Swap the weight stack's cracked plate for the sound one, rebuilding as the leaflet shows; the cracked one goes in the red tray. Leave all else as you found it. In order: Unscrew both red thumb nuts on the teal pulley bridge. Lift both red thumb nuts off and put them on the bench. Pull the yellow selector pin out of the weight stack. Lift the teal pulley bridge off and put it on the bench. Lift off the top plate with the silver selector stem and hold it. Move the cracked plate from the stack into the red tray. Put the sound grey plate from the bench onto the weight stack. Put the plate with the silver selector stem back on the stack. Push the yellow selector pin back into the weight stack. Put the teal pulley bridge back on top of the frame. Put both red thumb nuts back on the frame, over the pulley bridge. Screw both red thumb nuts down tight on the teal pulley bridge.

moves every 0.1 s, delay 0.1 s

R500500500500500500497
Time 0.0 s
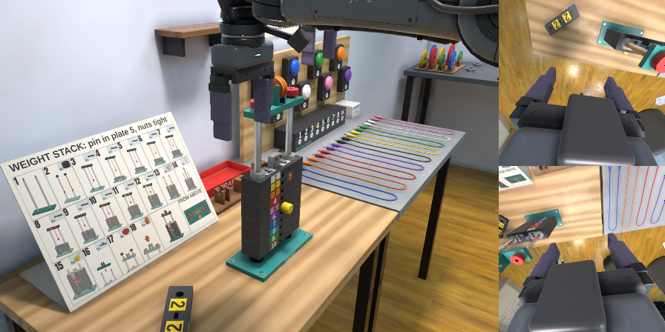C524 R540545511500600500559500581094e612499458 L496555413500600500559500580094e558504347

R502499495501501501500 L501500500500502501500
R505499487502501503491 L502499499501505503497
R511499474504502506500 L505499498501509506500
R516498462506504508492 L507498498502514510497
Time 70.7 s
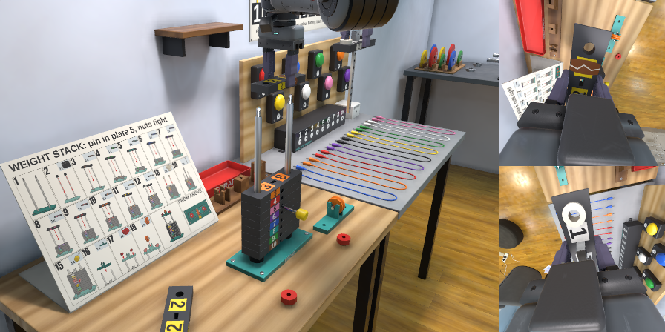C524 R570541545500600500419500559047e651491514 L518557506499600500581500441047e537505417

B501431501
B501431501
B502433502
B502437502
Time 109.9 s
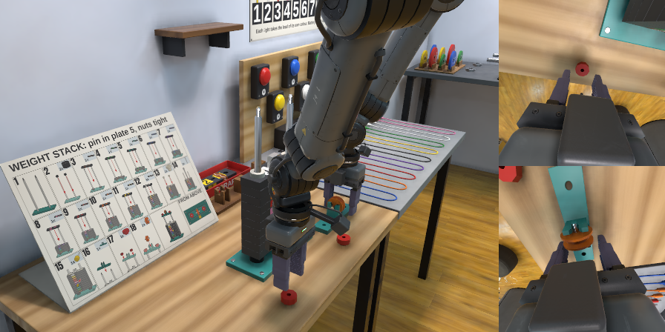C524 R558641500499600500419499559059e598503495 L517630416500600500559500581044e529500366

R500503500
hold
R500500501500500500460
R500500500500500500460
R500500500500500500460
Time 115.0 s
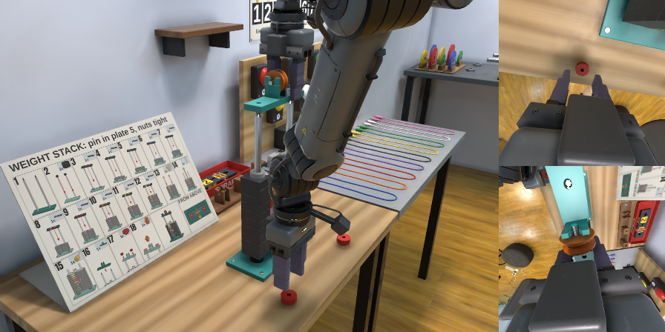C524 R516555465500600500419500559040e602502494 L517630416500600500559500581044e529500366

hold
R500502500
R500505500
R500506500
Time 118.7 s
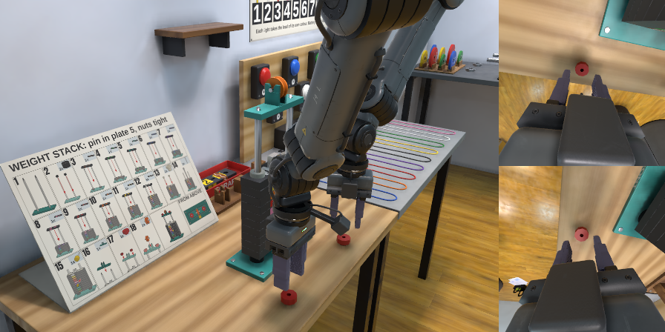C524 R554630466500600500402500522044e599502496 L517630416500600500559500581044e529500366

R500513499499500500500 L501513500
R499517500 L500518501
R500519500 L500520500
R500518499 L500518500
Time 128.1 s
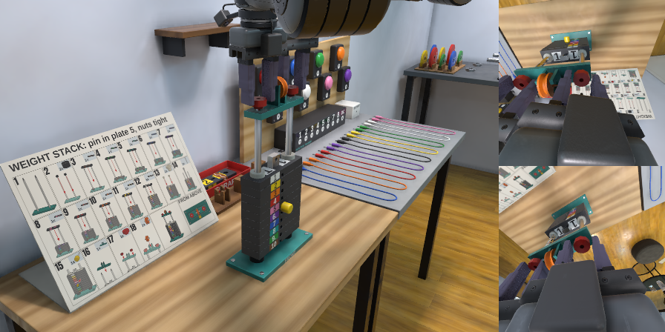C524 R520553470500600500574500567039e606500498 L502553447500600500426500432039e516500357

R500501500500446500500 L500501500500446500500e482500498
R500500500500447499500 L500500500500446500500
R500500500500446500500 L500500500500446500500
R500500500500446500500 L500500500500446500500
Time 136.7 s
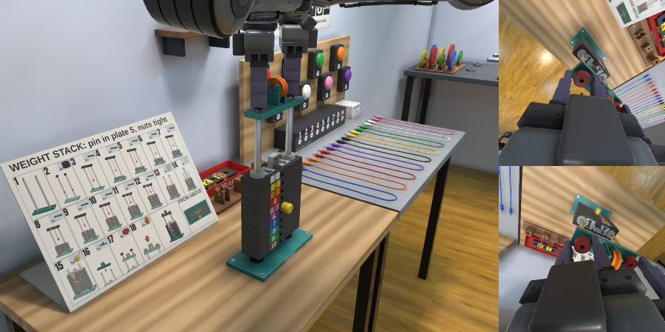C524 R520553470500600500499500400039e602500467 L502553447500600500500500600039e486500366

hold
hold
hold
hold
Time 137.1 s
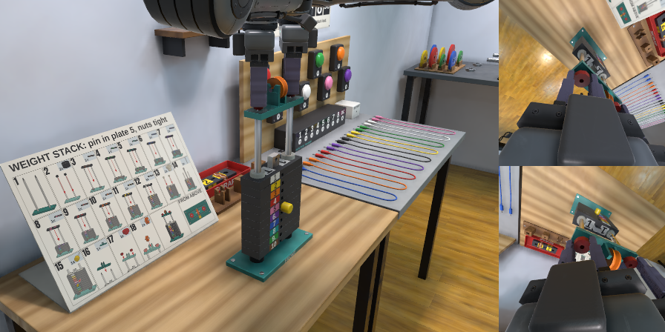C524 R520553470500600500499500400030e602500467 L502553447500600500500500600030e486500366

hold
R500500501500516500500 L500500500500517500500
R500500501500534500500 L500500500500534500500
R500500501500545500500 L500500500500545500500
R500500500500551500500 L500500500500551500500e510500493
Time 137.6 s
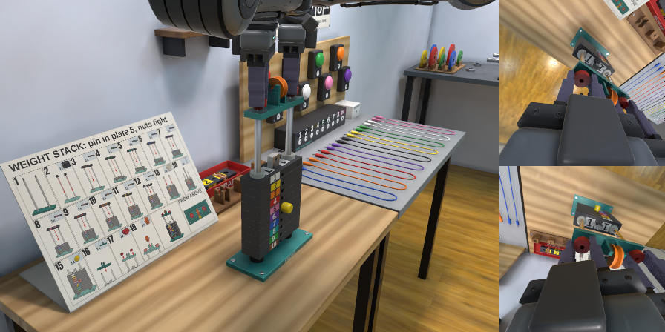C524 R520553470500600500475500403030e603500469 L502553447500600500525500597030e488500365

R500500500500554500500e505500513 L500500500500554500500
R500500500500554500500 L500500500500554500500
R500500500500554500500 L500500500500554500500
R500500500500555500500 L500500500500554500500
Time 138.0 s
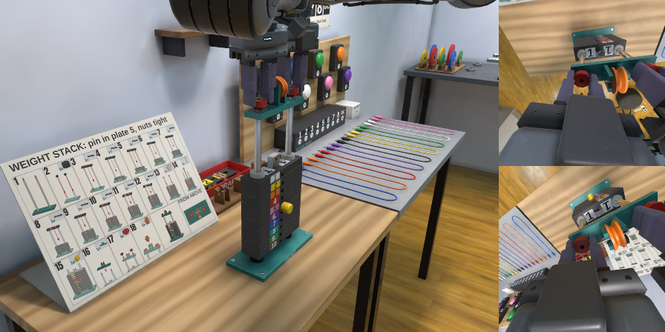C524 R520553470500600500413500450030e606501475 L503553447500600500587500550030e493500361

R500500500500554500500 L500500500500554500500
R500500500500554500500 L500500500500554500500
R500500500500554500500 L500500500500554500500
R500500500500554500500 L500500500500554500500
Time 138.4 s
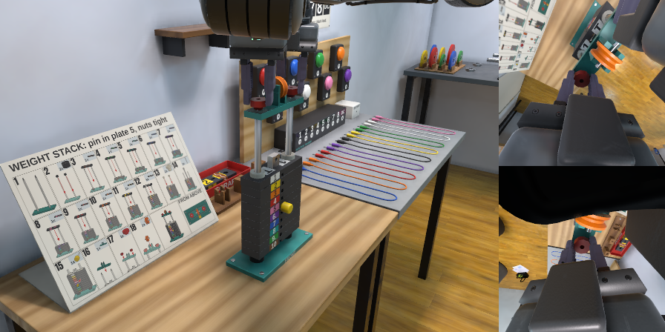C524 R520553470500600500405500531030e608501482 L503553447500600500595500470030e500500358

R500500500500554500500 L500500500500554500500e509500497
R500500500500554500500 L500500500500554500500
R500500500500554500500 L500500500500554500500
R500499500500554501500 L500500500501554500500
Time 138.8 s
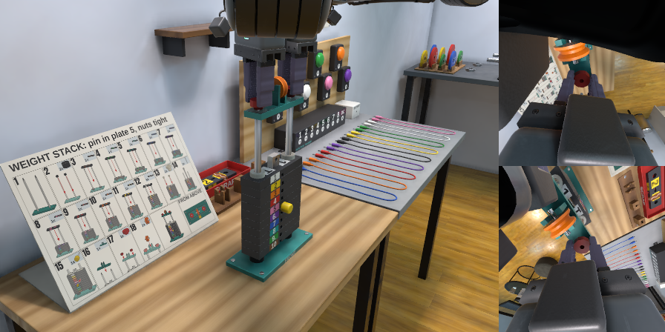C524 R520553470500600500458500591030e608501488 L503553447500600500543500410030e505500357

R500499500500554501500 L500500500501554500500
R500500500500554500500 L500500500500554500500
R500500501500554500500 L500500500500554500500
R500500501500553500500 L500500500501552500500
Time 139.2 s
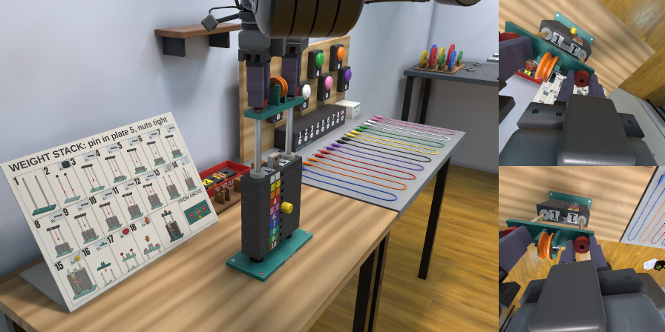C524 R520553470500600500538500593030e607500494 L503553447500600499463500407030e512500357

R500500500500547500500 L500500500500546500500
R500500500500538500500 L500500500500538500500e508500502
R500500501500528500500 L500500500501528500500
R500500501500518500510 L500500500500519500510
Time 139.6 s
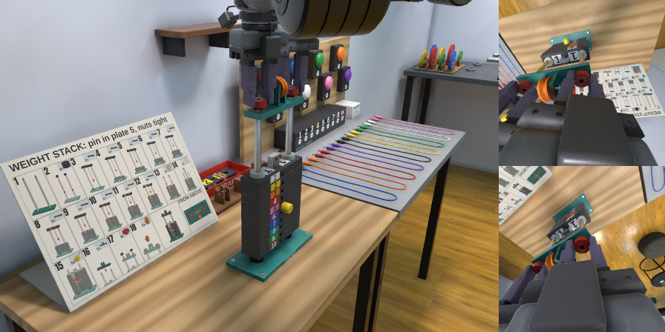C524 R520554470500600500589500546030e605501499 L503553447500600500412500453030e516500358

R500499501500509500509 L500500500500509500509
hold
hold
R500500500
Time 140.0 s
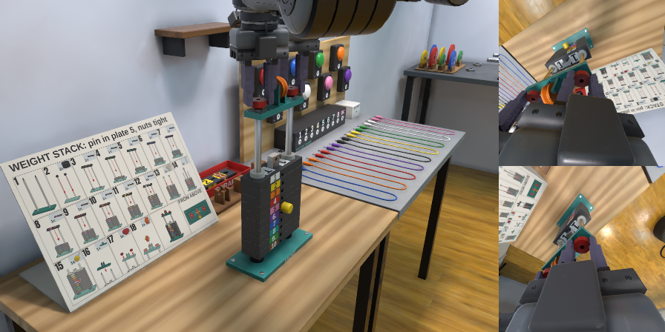C524 R520553470500600500596500529035e604501500 L503553447500600500405500469030e518500358

hold
R500500499500497500500 L500500500500498500500
R500500500500483500500 L500500500500484500500
R500500500500468500500 L500500500500468500500
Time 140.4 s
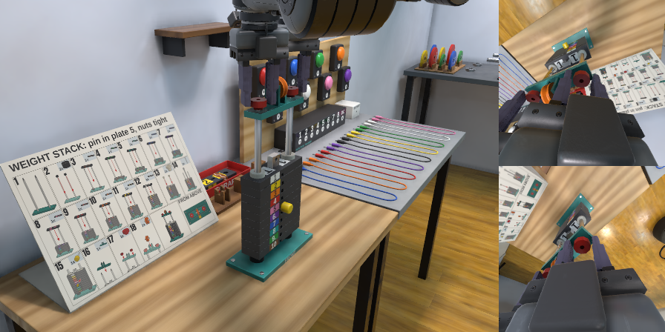C524 R520553470500600500595500531039e604500500 L503553447500600500405500468039e518500358

R500500500500456500500 L500500500500456500500
R500500500500449500500 L500500500500449500500
R500500500500447500500 L500500501500446500500e484500497
R500500500500446500500 L500500500500446500500
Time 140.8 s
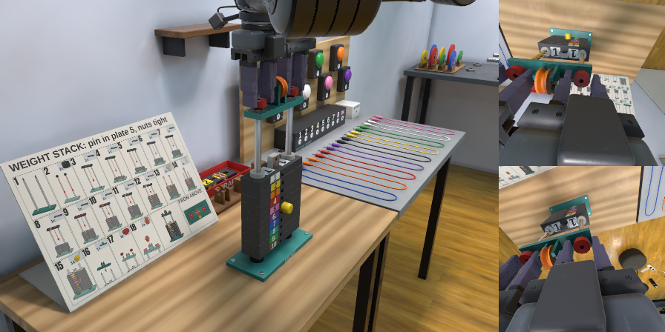C524 R520553470500600500559500581039e606500496 L503553447500600500441500419039e514500357

R500500500500446500500 L499500500500446500500
R500500500500446500500 L500500500500446500500
R500499500500446500500 L500500500500446500500
R500500500500446500500 L500500500500446500500
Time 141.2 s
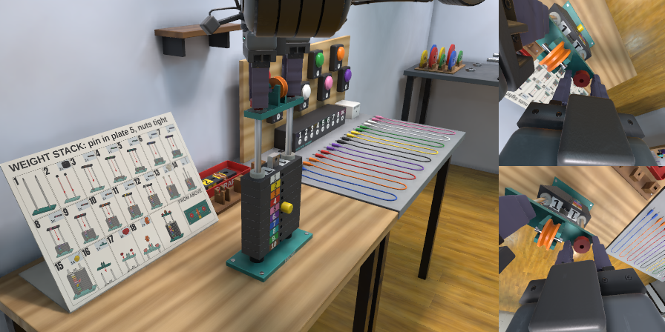C524 R520553470500600500481500598039e608500490 L503553447500600500520500402039e507500357

R500500500500446500500 L500500500500446500500e483501503
R500500500500446500500 L500500500500446500500
R500500500500447500500 L500500500500447500500
R500500500501446500500 L500500500500447500500
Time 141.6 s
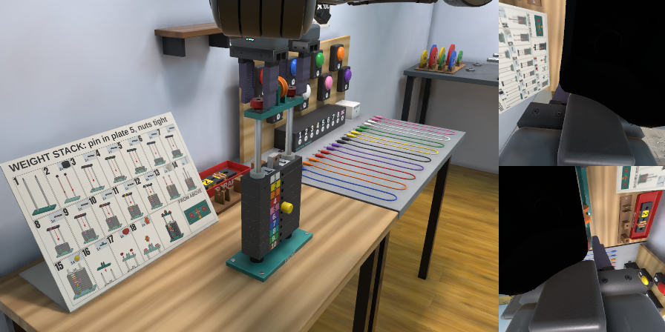C524 R520553470500600500415500552039e608501484 L502553447500600500586500448039e501500358

R500500500501446500500 L500500500500446500500
R500500500500446500500 L500500500500446499500
R500500499500446499500 L500500500500446499500
R500500500500446500500 L500500500500446500500e483500510
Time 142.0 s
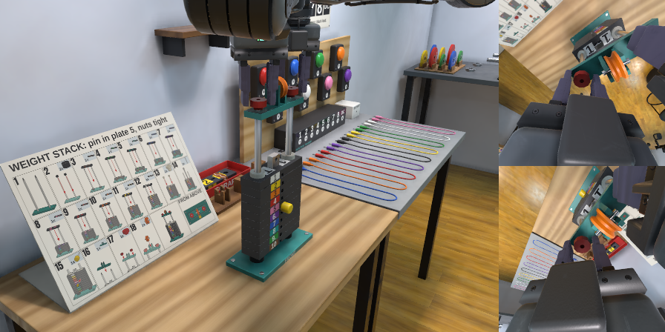C524 R520553470500600500404500473039e607501478 L502553447500600500596500527039e496500360

R499500501500446500500 L499500500499446500500
R500500500500448500500 L500500500499448500500
R500500500500454499500 L501499500500454500500
R500500500500462499500 L500499500500461500500
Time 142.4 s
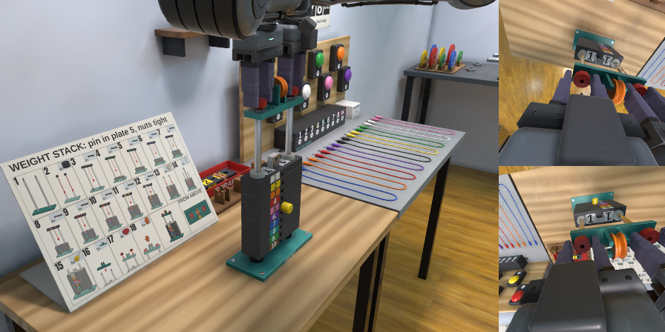C524 R520553470500600500454500411039e604501471 L502553447500600500546500589039e489500364

R500500500500472500500 L500500500500472500500
R501500500500482500500 L500500501500482500500
R500500500500491500500 L501500500500491500500
hold
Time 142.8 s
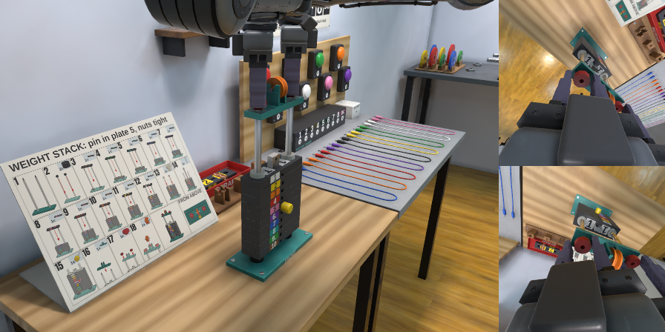C524 R520553470500600500497500400039e602500467 L502553447500600500502500600039e486500366

hold
R500500500500500500461 L500500501500500500461
hold
hold
hold
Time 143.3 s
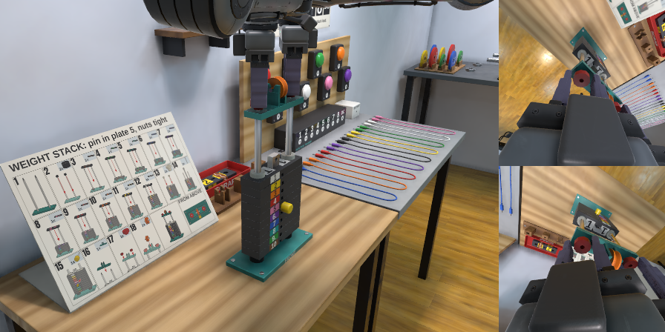C524 R520554470500600500500500400039e602500467 L503553447500600500500500600035e486500366

hold
hold
hold
hold
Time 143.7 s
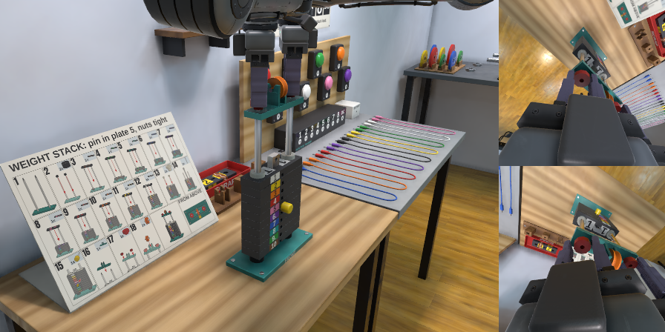C524 R520554470500600500499500400033e602500467 L503553447500600500500500600030e486500366

hold
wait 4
R500500501500517500500 L499500500500517500500
R500500501500534500500 L499500500500534500500e507501495
R500500501500545500500 L499500500500545500500
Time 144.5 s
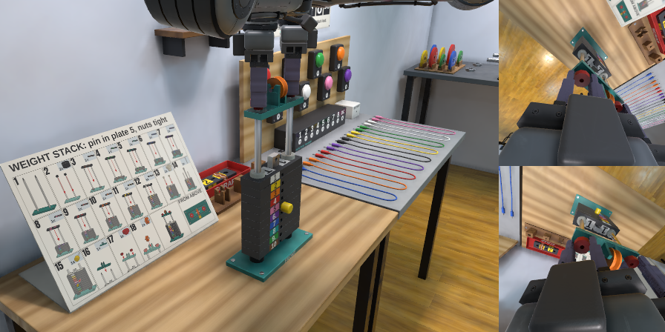C524 R520554470500600500489500401030e602500467 L503553447500600500510500599030e487500366

R500500501500551500500 L500500500500551500500
R500500501500554500500 L500500500500554500500
R500500501500555500500 L500500500500554500500
R500500501500555500500 L500500500500554500500e512500493
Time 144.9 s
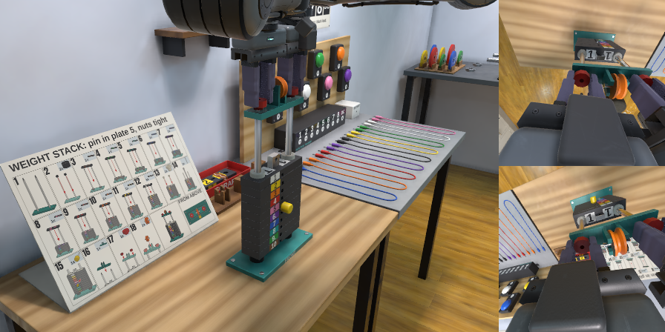C524 R520554470500600500425500434030e605501474 L503553447500600500575500566030e492500362

R500500501500554500500 L500500500500554500500
R500500501500554500500 L500500500500554500500
R500500501500554500500 L500500500500554500500
R500500501500554500500 L500500500500554500500
